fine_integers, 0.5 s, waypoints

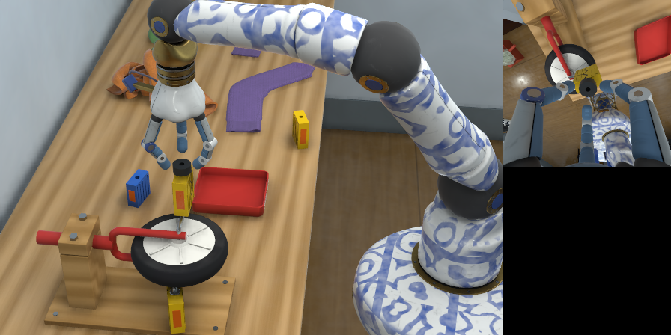R 531 70 296, 0 -1 -100, -67 -74 1, 44, tips 0 -30 146, 26 15 146, -26 15 146. Base. Camera 117 1136 1091, 22 -78 -58, -96 -27 0
53099,7047,29633,29208,-11335,15,4421,0,-2974,14649,2624,1511,14630,-2627,1511,14629,0,0,0

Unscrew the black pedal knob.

53116,7071,27915,22077,-22223,25,4439,0,-2961,14706,2607,1496,14674,-2609,1501,14673,27,25,0
